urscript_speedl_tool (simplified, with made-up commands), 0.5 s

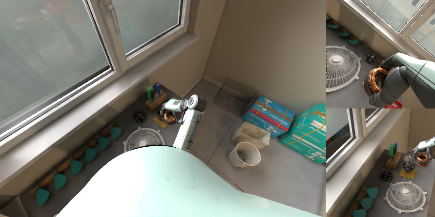R 50 723 428, 0 100 1, -76 -1 65, 85, tips 20 4 149, 30 109 150, 7 109 150, -13 52 68. Base. Head -8 56. Camera 934, 0 83 56, 100 0 0

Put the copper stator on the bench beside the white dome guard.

speedl(in_tool([0.038, -0.083, 0.177, 0.00, 0.00, 0.00]), a=5)
rq_move(98)
set_thumb([0.000, 0.000, 0.000])
set_index([0.000, 0.000, 0.000])
set_middle([0.002, 0.000, -0.001])
set_ring([0.000, 0.000, 0.000])
set_base([0.000, 0.000, 0.000])
set_head([0.00, 0.00])
